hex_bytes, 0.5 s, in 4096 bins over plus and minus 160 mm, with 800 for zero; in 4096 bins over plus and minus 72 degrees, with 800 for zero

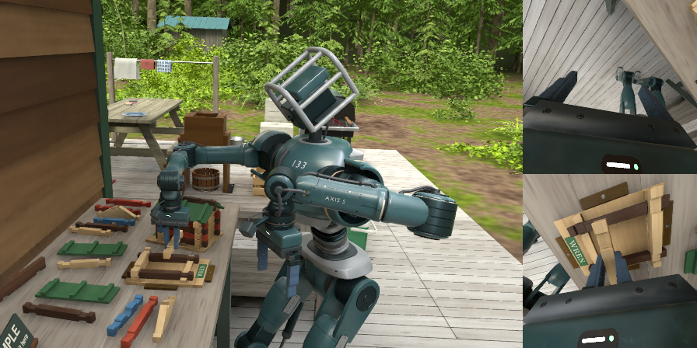R -257 621 1276, 0 100 1, -100 0 9, 18. L 49 483 853, 0 100 0, -47 0 88, 110. Base. Camera 722, 1 29 96, 100 -4 0

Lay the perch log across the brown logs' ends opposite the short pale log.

8BB5D19A58067FF7B1FF7800800800800800800000800800800
